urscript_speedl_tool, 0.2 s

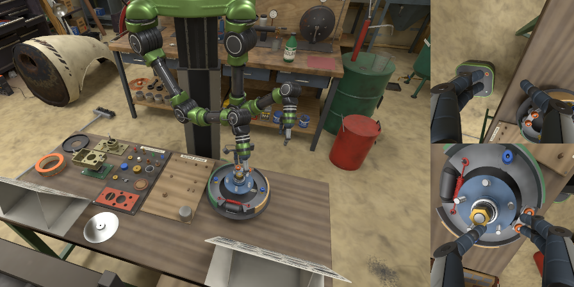R 105 839 746, 0 100 0, -23 0 97, 56, tips 0 -35 145, 12 37 147, -12 37 147. L 331 830 934, -1 100 -1, -4 -1 -100, 61, tips 0 40 145, 12 -39 147, -12 -39 147. Base. Camera 998, -1 68 73, 100 1 0

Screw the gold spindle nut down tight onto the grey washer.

speedl(in_tool([0.050, -0.071, 0.000, 0.00, 0.00, 0.00]), a=5) # right
rq_move(127) # right
set_thumb([0.000, -0.005, 0.001]) # right
set_index([0.000, 0.000, 0.000]) # right
set_middle([0.000, 0.000, 0.000]) # right
speedl(in_tool([0.000, 0.000, 0.000, 0.00, 0.00, 0.00]), a=5) # left
rq_move(130) # left
set_thumb([0.000, 0.000, 0.000]) # left
set_index([0.000, 0.000, 0.000]) # left
set_middle([0.000, 0.000, 0.000]) # left
set_base([0.002, 0.001, 0.00])
